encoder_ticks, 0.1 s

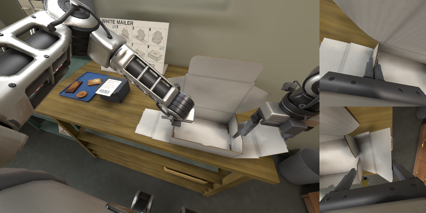R joints 108 55 -118 114 -85 75 50, 399 -238 101, -1 0 -100, 11 -99 0, 100. L joints 99 14 -125 111 -124 65 116, 440 45 30, 48 4 -88, 9 -100 0, 2. Torso joints 383. Base. Head 17 48. Camera 115 23 454, 64 19 -74, 29 -96 0
3280,2674,709,3346,1079,2898,2615,100,3180,2203,627,3306,637,2791,3363,2,383,0,0,2048,2240,2594

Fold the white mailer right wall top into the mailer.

3273,2699,697,3375,1056,2888,2663,110,3177,2201,624,3305,628,2793,3369,5,383,0,0,2048,2240,2594
